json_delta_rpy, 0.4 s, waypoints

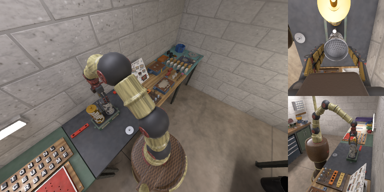R 626 -25 272, -1 1 -100, 100 0 -1, 79. Base. Camera 28 134 961, 40 -48 -79, -77 -64 0

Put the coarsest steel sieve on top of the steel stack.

{"arm": {"position": {"x": -0.4, "y": 0.4, "z": -6.7}, "rotation": {"roll": -0.3, "pitch": -0.4, "yaw": 0.0}, "grip": 0.73}, "base": {"forward": 0.0, "left": -0.3, "turn_left": 0.0}}
